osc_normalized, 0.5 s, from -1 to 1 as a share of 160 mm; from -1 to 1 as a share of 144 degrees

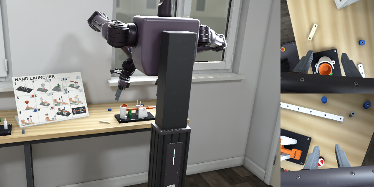R 436 -188 135, 25 12 -96, 37 -93 -2, 34. L 393 127 154, 9 31 -95, 96 -27 0, 63. Base. Camera -1234 597 709, 89 -34 -30, -34 -94 5

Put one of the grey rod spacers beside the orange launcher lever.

[0.407, -0.150, -0.247, -0.015, -0.012, -0.244, 0.38, 0.151, 0.573, 0.093, 0.014, -0.011, -0.220, -0.15, 0.000, 0.000, 0.000]
